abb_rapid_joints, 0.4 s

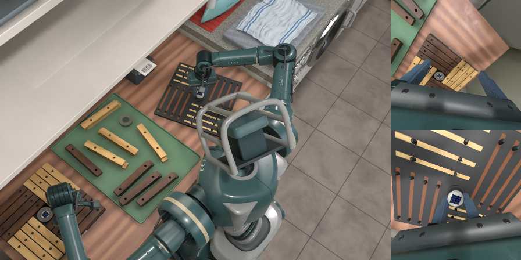R joints 101 62 -111 105 -88 77 -102, 444 -310 896, 1 0 -100, 58 81 1, 33. L joints 7 88 18 115 -81 114 -121, 321 432 1058, 0 0 -100, -53 85 0, 110. Torso joints 369. Base. Camera -206 563 2399, 31 -41 -86, -73 -68 6
T_ROB_R: MoveAbsJ [100.7,61.6,-110.9,105.0,-88.1,77.2,-102.1], vmax, fine, tool0;
T_ROB_R: g_MoveTo 33.4;
T_ROB_L: MoveAbsJ [7.4,87.9,18.1,115.4,-80.6,113.9,-120.6], vmax, fine, tool0;
T_ROB_L: g_MoveTo 110.0;
Set_torso [369.4];
Set_base [0.0,0.0,0.0];

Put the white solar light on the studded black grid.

T_ROB_R: MoveAbsJ [100.1,61.4,-111.0,104.9,-88.5,76.6,-102.3], vmax, fine, tool0;
T_ROB_R: g_MoveTo 1.3;
Set_base [-0.1,-0.1,0.0];
